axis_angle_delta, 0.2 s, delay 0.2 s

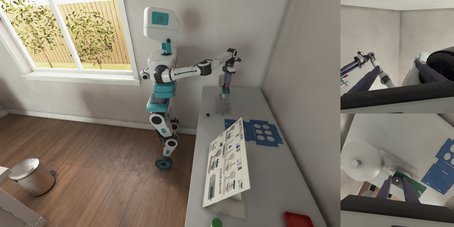R 562 -48 214, 0 0 -100, 27 -96 0, 37. L 179 188 328, 44 -46 77, -79 22 58, 128. Base. Camera 251 -1270 823, -12 79 -60, 99 10 -6

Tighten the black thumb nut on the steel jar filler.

right position: 0.0 0.0 0.0; rotation: 0.00 0.00 1.00 51.0
base: 0.0 0.0 0.0
